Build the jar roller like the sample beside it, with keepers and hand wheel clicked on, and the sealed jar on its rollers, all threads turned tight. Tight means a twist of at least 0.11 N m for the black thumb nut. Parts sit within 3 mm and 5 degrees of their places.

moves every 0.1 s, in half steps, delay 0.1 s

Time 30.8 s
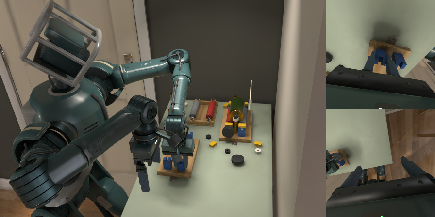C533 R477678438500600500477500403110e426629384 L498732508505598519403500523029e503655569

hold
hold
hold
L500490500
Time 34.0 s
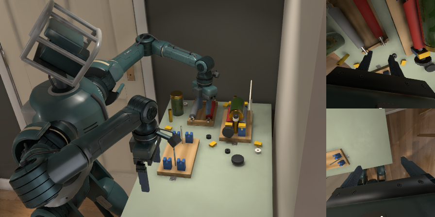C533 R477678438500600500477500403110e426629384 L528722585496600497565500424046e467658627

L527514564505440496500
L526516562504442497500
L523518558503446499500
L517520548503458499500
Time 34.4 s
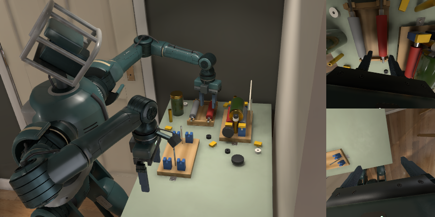C533 R477678438500600500477500403110e426629384 L533724597499600498589500455046e465659627

L511520531503474499500
L506514514503486499500
L504506505
hold
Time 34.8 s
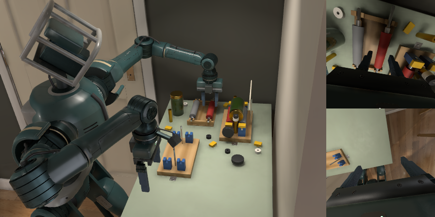C533 R477678438500600500477500403110e426629384 L535728604499600500597500477046e465660627

L500500500
hold
hold
L501514498
L502528496e505498496
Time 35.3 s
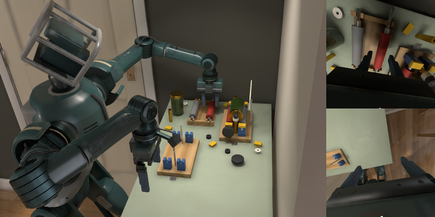C533 R477678438500600500477500403110e426629384 L536729604500600500597500477046e466660627

L501536498e507498495
L501534498
L500526500
L500516500501500498460
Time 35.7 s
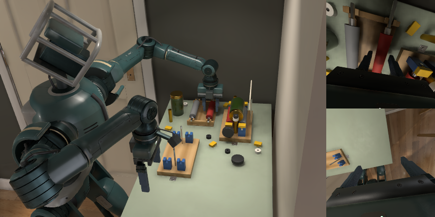C533 R477678438500600500477500403110e426629384 L536736604500600500597500477046e467660626

L500508500501500498460
L498502499500500500460
L500500500500500500467
hold
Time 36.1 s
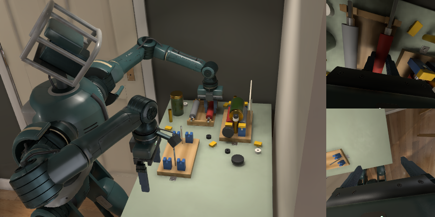C533 R477678438500600500477500403110e426629384 L536738604500600500597500477029e467661626

hold
L500496500
L498484499500502500500
L497466496500506500500
L491448484500520500500
L483438473500534500500
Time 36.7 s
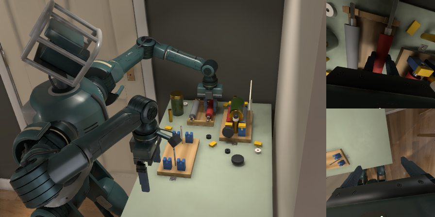C533 R477678438500600500477500403110e426629384 L536734604500600500597500475029e467660627

L475444462499548502500
L470460454499556502500
L469474452500560500500
L471480453500560500500
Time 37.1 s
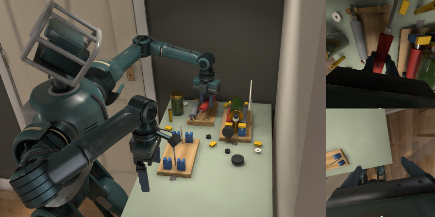C533 R477678438500600500477500403110e426629384 L531723596500600500583500444029e463659628

L470482454499558502500
L468482453497558501500e498490499
L468482453498560499500
L469480452500560500500
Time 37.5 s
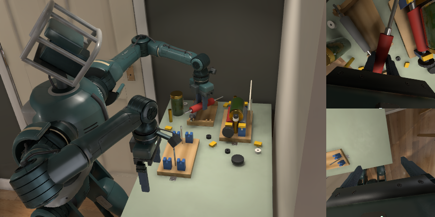C533 R477678438500600500477500403110e426629384 L523718584501600500545500411029e462658629

L469482452499560502500
L471482453499558502500
L471482453500558500500
L468480453500560500500
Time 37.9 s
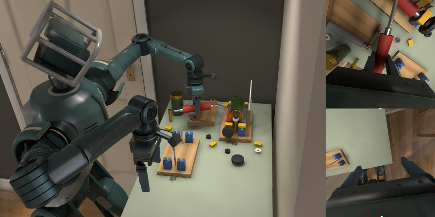C533 R477678438500600500477500403110e426629384 L517715575500600500507500400029e464657628

L468480453500560500500
L470482454500558500500
L471482453500558500500e519482485
L469482452499560502500e519480485
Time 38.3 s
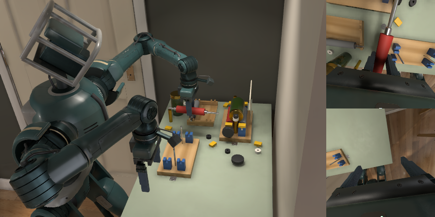C533 R477678438500600500477500403110e426629384 L510711564501600500458500409029e468654625

L469480452499560502500e519480485
L468482453500560500500
L470482454500558500500
L470482454500558500500
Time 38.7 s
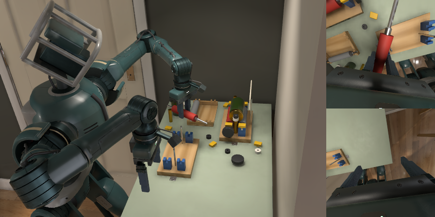C533 R477678438500600500477500403110e426629384 L503707553500600500422501438029e473650621

L469484452499560502500
L469488452499560502500
L470494454498558499500
L470506454498558499500e528486470
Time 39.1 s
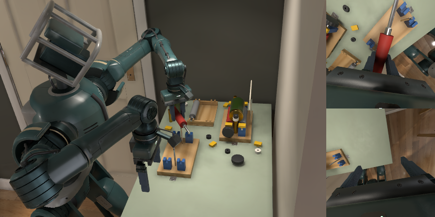C533 R477678438500600500477500403110e426629384 L497704544500600500404500473029e478648616

L470528454500558500500e533492463
L473552458500552500500e536506463
L481574472499534502500e530522469
L491584486499518502500
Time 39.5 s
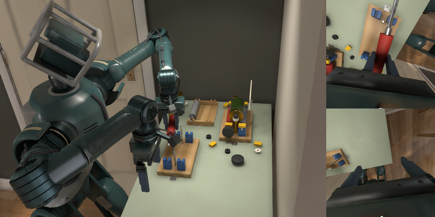C533 R477678438500600500477500403110e426629384 L491710534501600500401501516029e485647609

L497570496
L500544500
L500520500
hold
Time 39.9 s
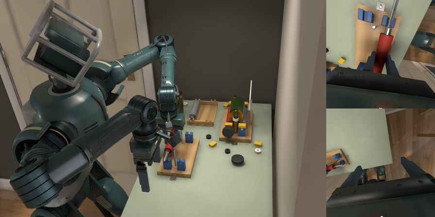C533 R477678438500600500477500403110e426629384 L490726532500600500403500523029e489653606

hold
hold
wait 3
L499504502
L499510502
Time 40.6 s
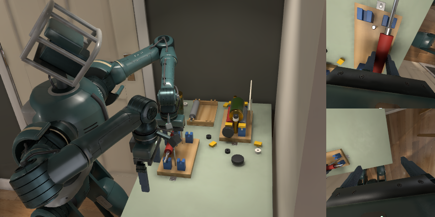C533 R477678438500600500477500403110e426629384 L490726532500600500403500523029e489653606

L499514502
L500516500
L502514501
L500512500
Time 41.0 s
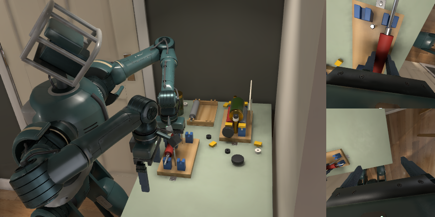C533 R477678438500600500477500403110e426629384 L490729533500600500403500523029e489655606

L500510500
L500506500
L500502500
hold
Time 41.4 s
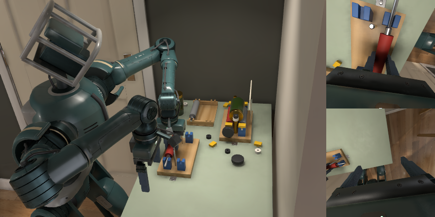C533 R477678438500600500477500403110e426629384 L490731533500600500403500523029e489656605

L500500500
hold
L500502500501500498510
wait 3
L500496500
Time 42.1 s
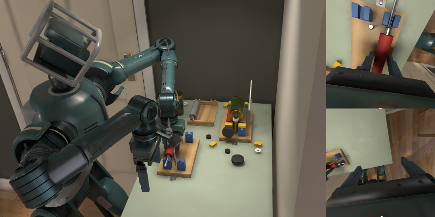C533 R477678438500600500477500403110e426629384 L490731533501600500403501523039e489656605

L500482500
L500464500
L503434504499500502500e485466510
L505412512501500503507
